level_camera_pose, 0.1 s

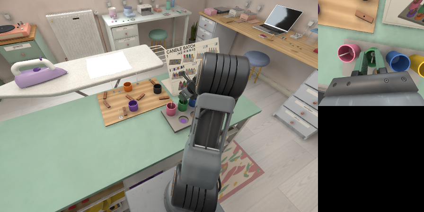R 137 574 588, -33 89 33, 71 0 71, 22. Base. Head -26 48. Camera 687, 0 74 67, 100 0 0
R534643397467589533571500571022 B500500500 E500500

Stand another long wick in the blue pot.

R529636399466588534571500571028
